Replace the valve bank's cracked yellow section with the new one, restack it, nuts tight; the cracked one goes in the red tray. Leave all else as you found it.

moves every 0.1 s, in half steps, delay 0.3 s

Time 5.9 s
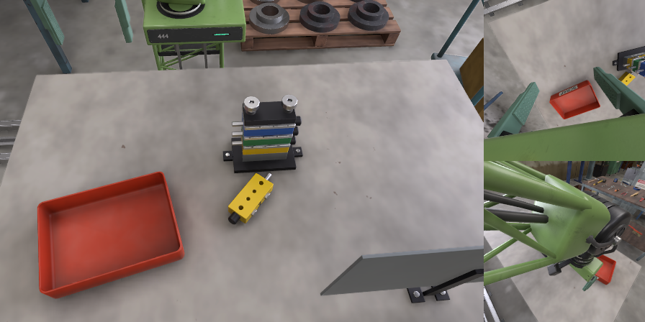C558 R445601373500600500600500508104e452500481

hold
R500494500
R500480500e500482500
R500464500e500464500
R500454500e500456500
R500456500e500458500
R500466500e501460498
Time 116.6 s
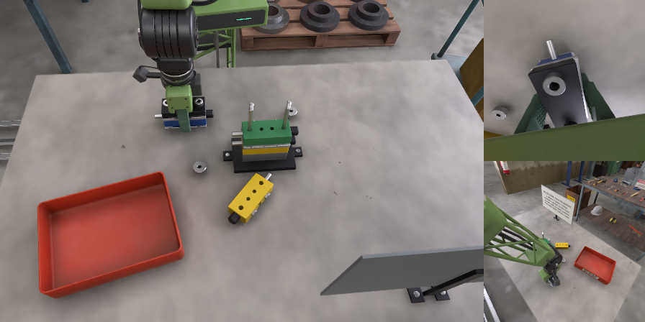C558 R476665379500600500491500600051e474506445

R500494500
R500482500
R500462500
R500448500
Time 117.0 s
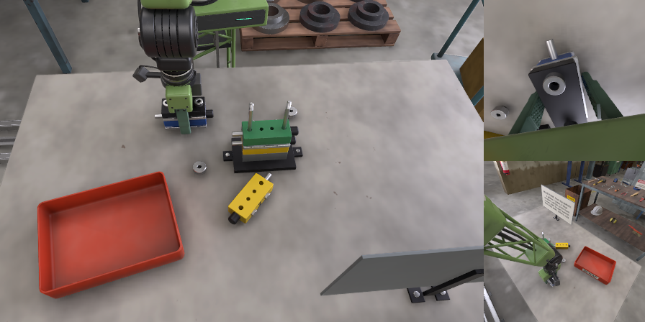C558 R476664379500600500491500600061e474506445

R499438502
R500436500
R504438495
R508440490
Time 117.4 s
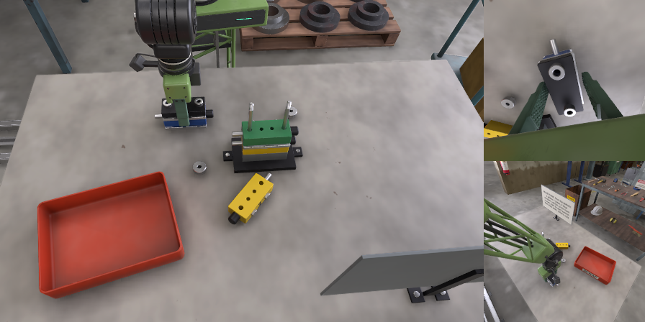C558 R476655379500600500491500600061e474503450

R517450474
R528462454
R544470437
R559470429
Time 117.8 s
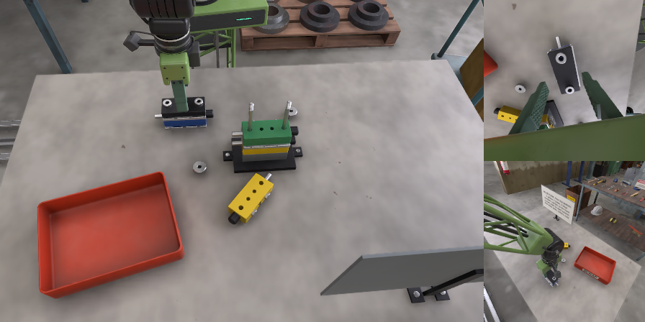C558 R477642377500600500491500600061e474498459

R573464434
R585464440
R593464455
R597466469
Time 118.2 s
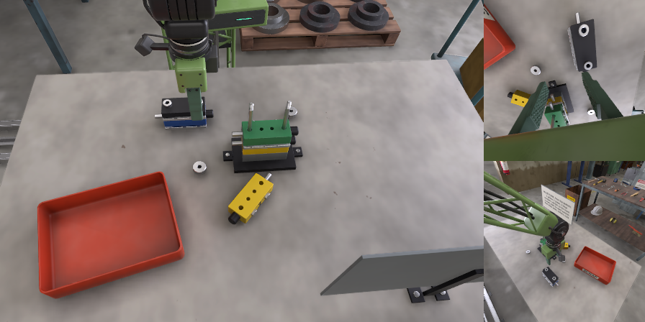C558 R488635364500600500491500600061e478500455

R592468484
R580476493
R561492499
R544508500
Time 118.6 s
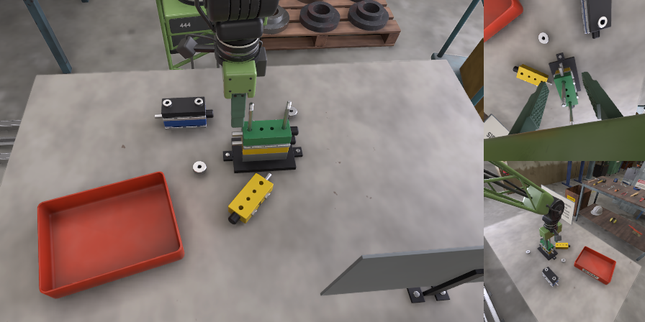C558 R508627355500600500491500600061e488503452

R525532500
R510548501
R503558499
R502560501
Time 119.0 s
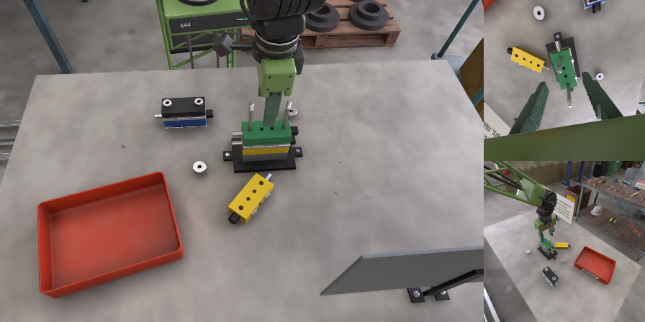C558 R520627355500600500491500600061e494504451

R500554500
R500540500
R500526500
R500518500
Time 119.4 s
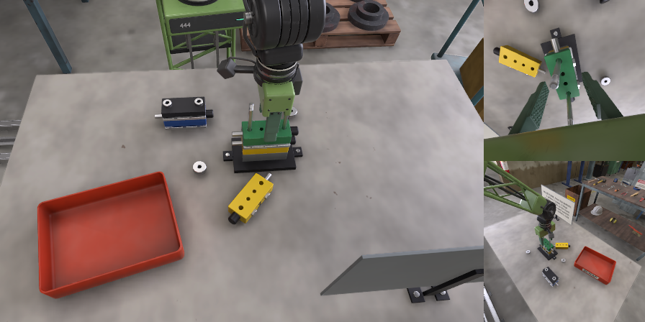C558 R521639355500600500491500600061e496507446

hold
hold
hold
R500500500500500500460
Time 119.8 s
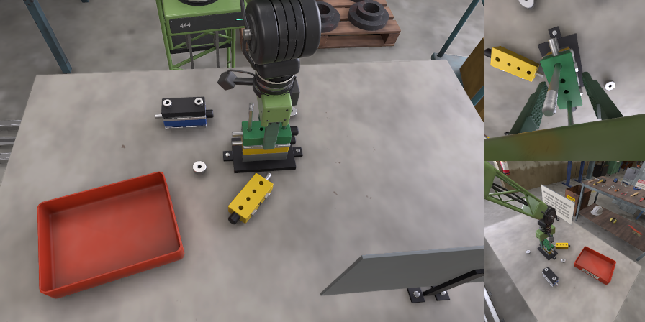C558 R521644355500600500491500600061e497510443

R500500500500500500460
R500500500500500500460
R500500500500500500460
R500500500500500500460
R500500500500500500490
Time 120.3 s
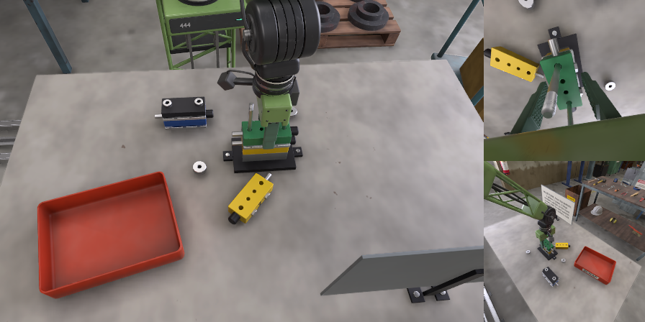C558 R521644355500600500491500600054e497510443

R500500500500500500490
R500500500500500500490
R500496500
R500490500
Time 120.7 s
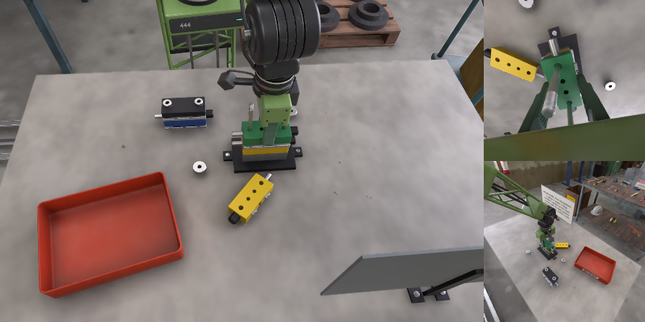C558 R521644355500600500491500600044e497510443

R500474500
R500458500
R500444500
R500438500
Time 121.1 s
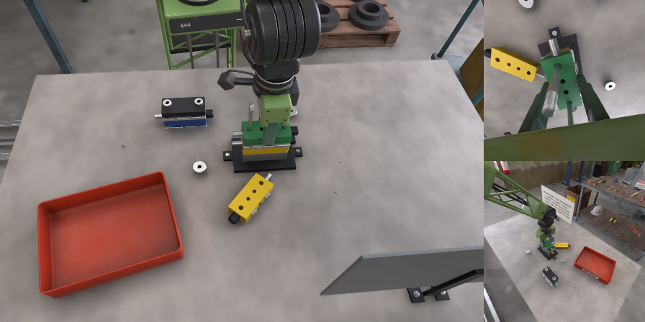C558 R521644355500600500491500600044e497510443

R500434500
R499434502
R500436500
R500436500
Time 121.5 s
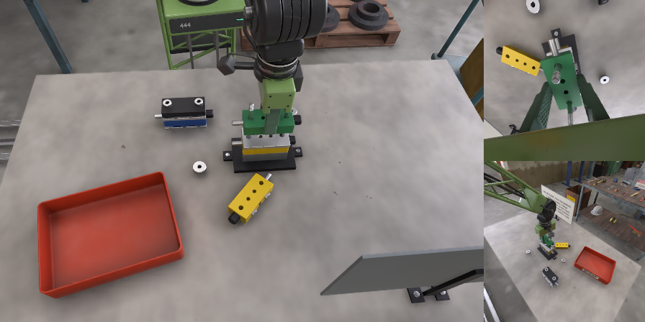C558 R521634355500600500491500600044e496506448

R503438499
R505442497
R513456492
R525472483
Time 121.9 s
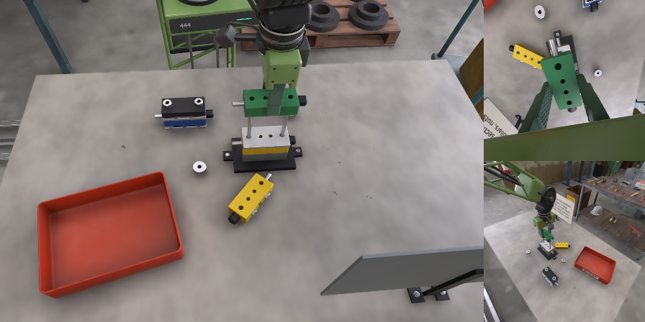C558 R521620355500600500491500600044e494503454

R540492469
R556508460
R569520451
R580526444
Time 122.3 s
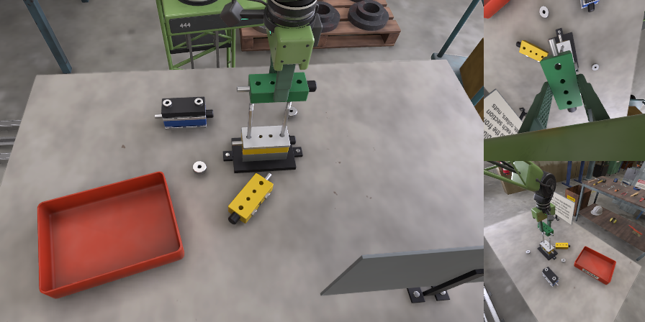C558 R524611353500600500491500600044e495502455

R580534443498500499500
R575546447
R561562457
R544578470
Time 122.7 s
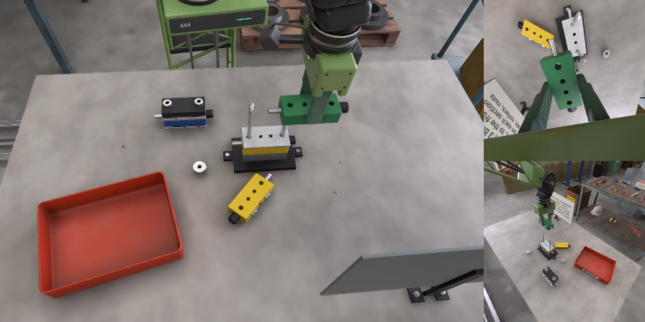C558 R538615343500600501491499600044e503510445

R525592481
R511598493
R501594498
R497578501
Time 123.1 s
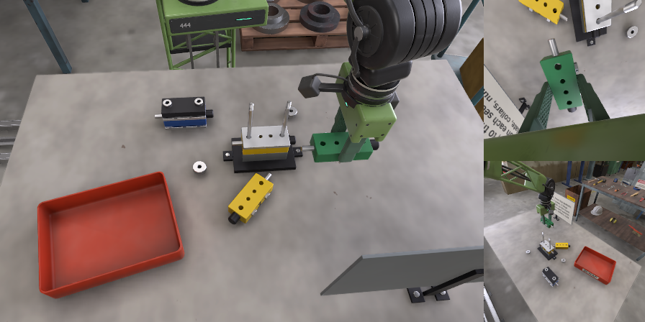C558 R551629334500600500491500600044e512520433

R497558501
R499534502
R499516502
hold
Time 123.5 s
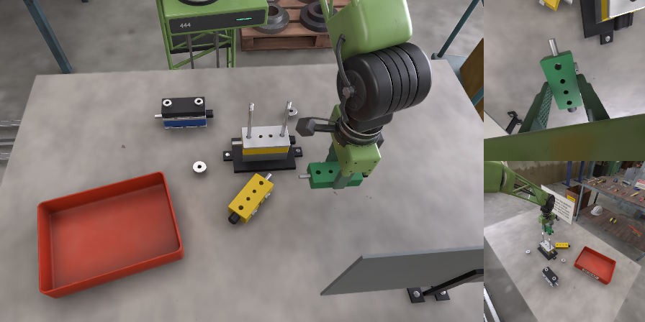C558 R553649332500600500491500600044e516528426

hold
hold
hold
hold
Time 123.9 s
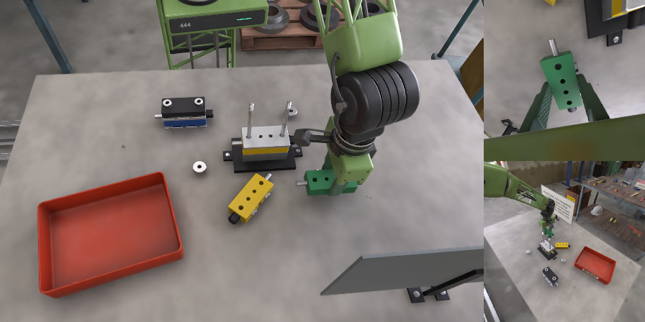C558 R553655333500600500491500600044e517529424

R500504500
R500512500
R500522500
R500524500
R500520500
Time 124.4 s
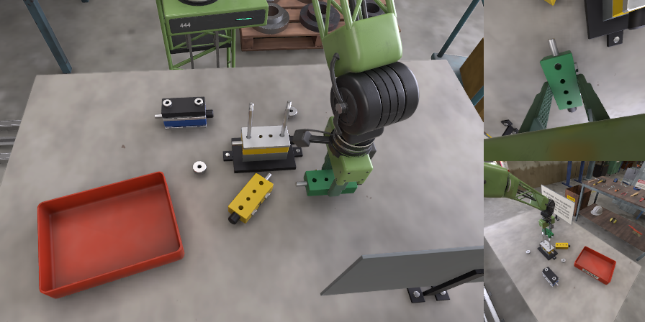C558 R553656333500600500491500600044e517530424

R499514502
R499510502
R500508500
hold
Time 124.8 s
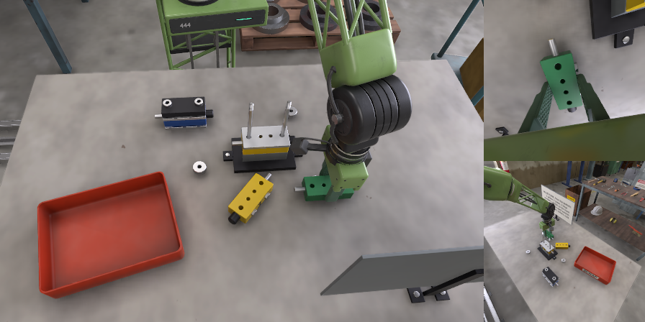C558 R553661332500600500491500600044e517532421

hold
R500502500500500500515
R500500500
hold
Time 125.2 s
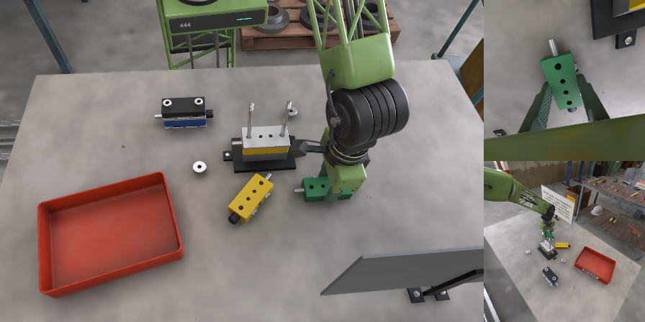C558 R553662333500600500491500600044e518533421

R500498500
R500492500
R500484500
R499464502
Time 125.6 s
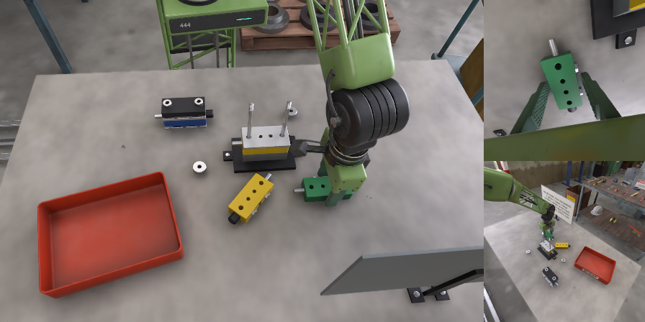C558 R553662333500600500491500600059e518533421

R501450504
R501448517499500502500
R504456533
R502462551500500506500
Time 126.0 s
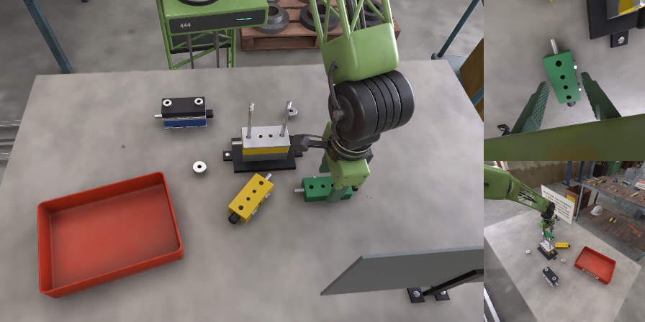C558 R553657333500600500491500600059e517531422

R495462566499500515500
R479458569497500527500
R457454566497500541500
R434454552497500554500
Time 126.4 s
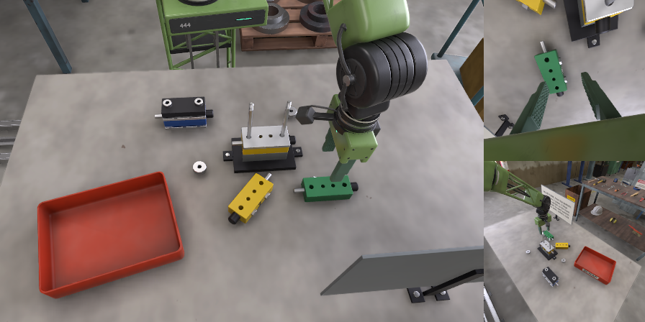C558 R553647341497600500491500600059e516524430

R422458533496500562500
R423464516496500562500
R434470508497500554500
R453492503497500539500
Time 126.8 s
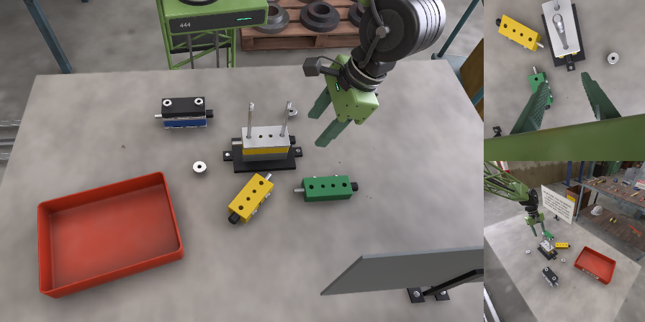C558 R542638354466594497491500600059e519516442

R466514501497502527500
R478526501499502515500
R484530499500500506500
R479530499
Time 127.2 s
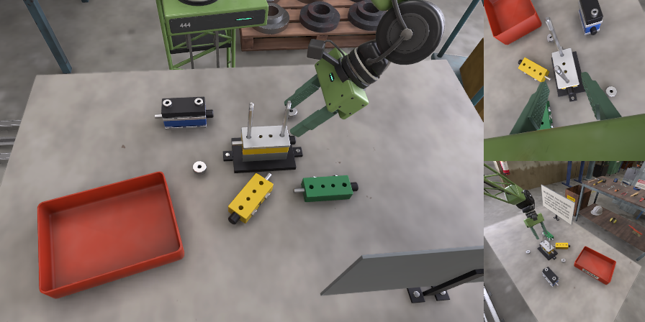C558 R530634356437577494491500600059e524517442

R472534497
R470534496
R475528498
R483520501
